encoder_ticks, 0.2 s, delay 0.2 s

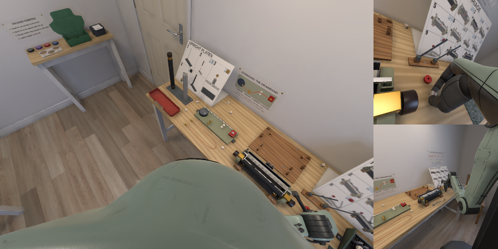R joints 82 5 108 1 -74 -1, 174 -524 21, 1 -4 -100, 15 -99 4, 0, tips 20 41 148, 22 69 150, 8 53 86, -13 49 76. Torso joints 614. Base. Camera 99 10 801, 54 8 -84, 15 -99 0
2982,2104,3280,2054,1205,2039,0,20,41,148,22,69,150,8,53,86,-13,49,76,614,0,0,2048

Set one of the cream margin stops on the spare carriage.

2982,2105,3284,2054,1200,2040,0,22,60,142,25,50,143,8,53,81,-13,49,72,614,0,0,2048
